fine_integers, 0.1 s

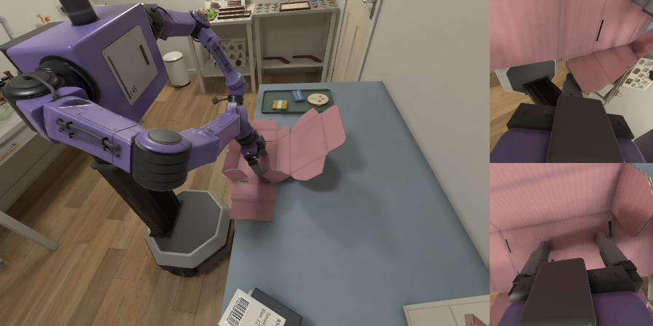R 477 -40 19, 35 0 -94, 1 -100 0, 94. L 335 145 5, -5 -70 -71, -5 -71 71, 0. Base. Camera 545 -588 623, -16 66 -73, 99 13 -10
47672,-3955,1874,-30909,-86,-5548,9400,33524,14540,536,23575,-891,-384,0,0,0,0

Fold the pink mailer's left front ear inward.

47669,-4092,972,-30894,-62,-5390,9400,33638,14499,545,23577,-889,-383,0,-11,1,1
